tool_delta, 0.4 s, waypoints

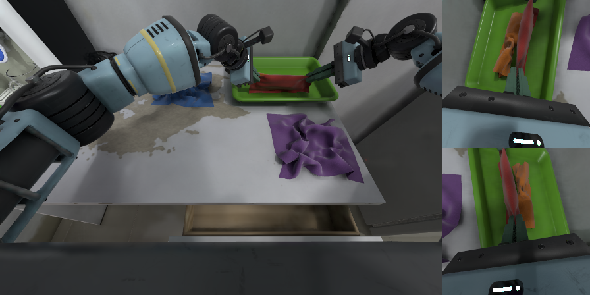R 289 308 466, -59 71 39, 0 -49 87, 4. L 112 307 466, 58 71 41, 0 50 -87, 3. Base. Head 0 57. Camera 497, 0 84 54, 100 0 0

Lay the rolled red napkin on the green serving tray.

R498483503504500503501 L497518504496500497502 E499499
